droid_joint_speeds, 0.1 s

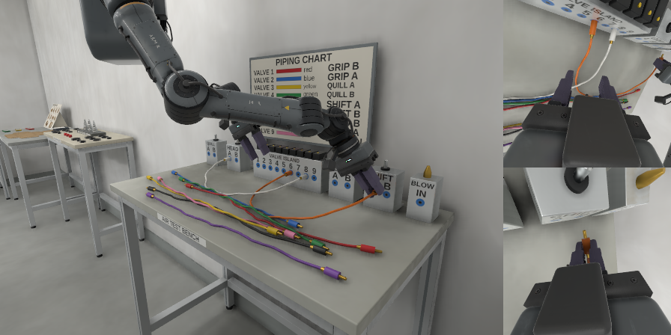R joints 23 29 -17 67 -19 -52 -7, 642 -437 77, 52 -24 -82, 49 -70 51, 14. L joints 21 -2 -70 92 7 -81 103, 389 -174 134, 43 -20 -88, 52 -75 42, 50. Torso joints 605. Base. Camera 215 -1103 344, 15 95 -26, 99 -16 -3

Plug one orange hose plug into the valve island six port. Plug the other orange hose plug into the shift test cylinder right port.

[0.19, -0.10, -0.17, -0.43, 0.17, 0.23, -0.11, 1.00, 0.00, 0.00, -0.01, 0.00, 0.00, 0.00, 0.00, 0.46, 0.000, 0.000, 0.000, 0.00]
